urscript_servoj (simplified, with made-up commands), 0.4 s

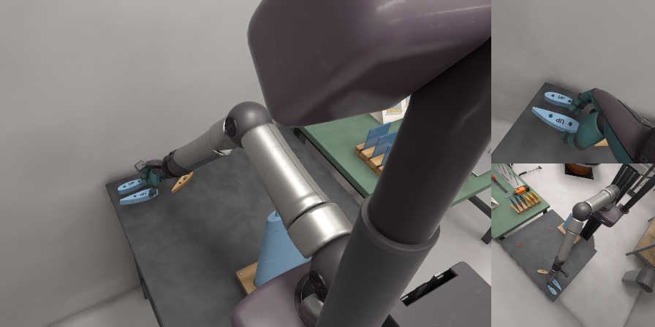R joints 2 83 17 60 30 -1 -24, 746 144 44, 3 34 -94, 100 -8 0, 42, tips 15 19 125, 24 75 125, 6 75 125, -10 40 66, -21 39 60. Torso joints 778. Base. Camera -148 334 1041, 60 -37 -71, -48 -87 4
servoj([0.0353, 1.4425, 0.2966, 1.0405, 0.5236, -0.0168, -0.4268])
rq_move(144)
set_thumb([0.015, 0.019, 0.125])
set_index([0.024, 0.075, 0.125])
set_middle([0.006, 0.075, 0.125])
set_ring([-0.010, 0.040, 0.066])
set_little([-0.021, 0.039, 0.060])
set_torso([0.778])
set_base([0.000, 0.000, 0.0000])

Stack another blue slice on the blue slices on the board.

servoj([0.0364, 1.4676, 0.3020, 1.0175, 0.5178, -0.0175, -0.4311])
rq_move(147)
set_thumb([0.015, 0.021, 0.125])
set_index([0.024, 0.076, 0.125])
set_little([-0.021, 0.039, 0.059])
set_base([0.000, 0.000, -0.0003])
